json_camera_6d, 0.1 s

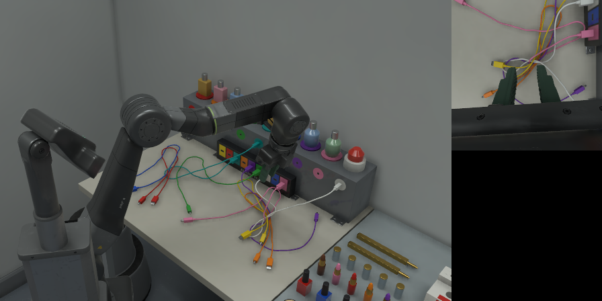R 119 69 1491, -22 68 70, 72 -38 59, 27. Base. Camera 1068, 2 -83 -55
{"arm": {"position": [0.119, 0.069, 1.491], "rotation": [-0.665, -0.628, 0.405, 0.715, -0.378, 0.588], "gripper": 0.027}, "base": [0.000, 0.000, 0.000]}

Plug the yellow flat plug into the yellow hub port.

{"arm": {"position": [0.117, 0.080, 1.480], "rotation": [-0.827, -0.498, 0.261, 0.510, -0.469, 0.722], "gripper": 0.027}, "base": [0.000, 0.000, 0.000]}
